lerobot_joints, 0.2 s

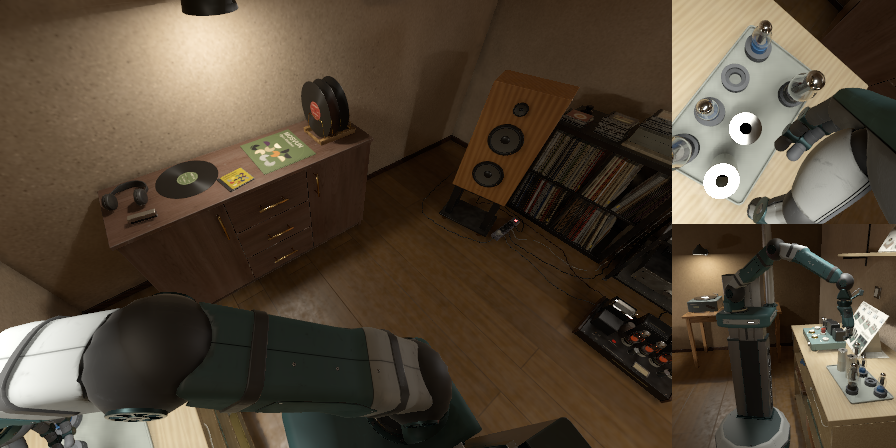R joints -72 46 74 57 63, 215 590 1071, -58 -5 -81, 80 15 -58, 50, tips 15 15 124, 21 79 125, 4 80 125. Torso joints 755. Base. Camera 12 143 1704, 61 -26 -75, -39 -92 0
{"j1.pos": -71.8, "j2.pos": 45.8, "j3.pos": 73.7, "j4.pos": 57.1, "j5.pos": 63.2, "grip.pos": 52, "thumb_x.pos": 15.4, "thumb_y.pos": 14.7, "thumb_z.pos": 124.1, "index_x.pos": 21.0, "index_y.pos": 79.0, "index_z.pos": 125.2, "middle_x.pos": 4.4, "middle_y.pos": 79.6, "middle_z.pos": 124.7, "t1.pos": 755.0, "forward.pos": 0.0, "left.pos": 0.0, "turn_left.pos": 0.0}

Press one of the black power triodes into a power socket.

{"j1.pos": -73.7, "j2.pos": 44.4, "j3.pos": 76.4, "j4.pos": 48.5, "j5.pos": 46.0, "grip.pos": 52, "thumb_x.pos": 15.5, "thumb_y.pos": 14.5, "thumb_z.pos": 124.0, "index_x.pos": 21.0, "index_y.pos": 78.9, "index_z.pos": 125.3, "middle_x.pos": 4.4, "middle_y.pos": 79.6, "middle_z.pos": 124.6, "t1.pos": 755.0, "forward.pos": 0.0, "left.pos": 0.0, "turn_left.pos": 0.0}
